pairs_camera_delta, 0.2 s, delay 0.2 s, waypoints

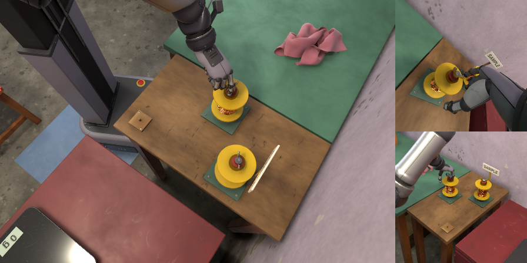R 50 -124 644, -1 35 94, 63 73 -27, 44, tips 13 2 104, 15 81 105, 5 37 62, -8 34 55. Base. Camera 703, 1 -36 -93

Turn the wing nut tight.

position x=+13 y=-28 z=+11 rotation rx=+0.3 ry=+0.7 rz=-0.3 grip=-3 thumb thumb_x=+0 thumb_y=+0 thumb_z=+0 index index_x=-3 index_y=-6 index_z=+1 middle middle_x=+0 middle_y=+0 middle_z=+0 ring ring_x=+0 ring_y=+0 ring_z=+0 | base forward=+0 left=+0 turn_left=+0.0
